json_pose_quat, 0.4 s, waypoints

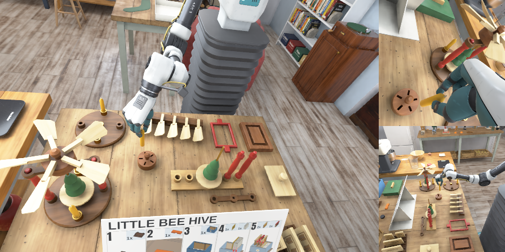R 533 -435 169, 0 1 -100, 79 -62 -1, 5, tips 15 31 124, 16 57 126, 7 45 63, -10 43 56, -22 42 51. Base. Camera 976 -423 714, -64 21 -74, 13 98 17
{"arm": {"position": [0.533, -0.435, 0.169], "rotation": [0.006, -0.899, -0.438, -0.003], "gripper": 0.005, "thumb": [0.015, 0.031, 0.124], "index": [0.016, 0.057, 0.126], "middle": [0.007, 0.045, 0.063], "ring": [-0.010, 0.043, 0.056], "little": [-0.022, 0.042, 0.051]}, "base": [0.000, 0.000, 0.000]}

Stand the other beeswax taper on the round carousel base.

{"arm": {"position": [0.472, -0.565, 0.141], "rotation": [-0.001, -0.937, -0.348, 0.000], "gripper": 0.000, "thumb": [0.016, 0.043, 0.121], "index": [0.017, 0.046, 0.122], "ring": [-0.010, 0.042, 0.056], "little": [-0.021, 0.041, 0.051]}}
